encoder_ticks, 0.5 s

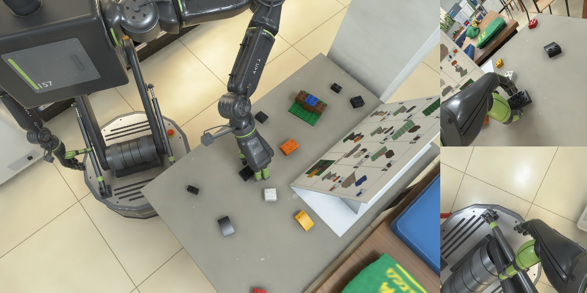R joints -45 13 -6 76 -133 22 -130, 8 -187 380, 2 78 -63, 27 -61 -74, 96, tips 15 -12 123, 21 106 124, 4 106 125, -13 107 122, -28 104 102. L joints 62 91 -88 127 35 -55 79, 379 405 765, 1 -1 -100, -93 -36 -1, 39, tips 15 -20 124, 23 -74 125, 6 -73 125, -10 -40 67, -21 -39 60. Torso joints 316. Base. Camera 650 245 1624, -39 10 -92, 29 96 -2
1534,2193,1977,2913,534,2304,574,96,15,-12,123,21,106,124,4,106,125,-13,107,122,-28,104,102,2756,3087,1047,3492,2447,1423,2946,39,15,-20,124,23,-74,125,6,-73,125,-10,-40,67,-21,-39,60,316,0,0,2048

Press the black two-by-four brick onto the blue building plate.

1534,2193,1977,2913,534,2304,573,96,15,-12,123,21,106,124,4,106,125,-13,107,122,-28,104,102,2750,3082,1042,3489,2434,1427,2956,23,15,-28,124,23,-66,125,6,-64,125,-10,-40,66,-21,-39,60,316,0,0,2048
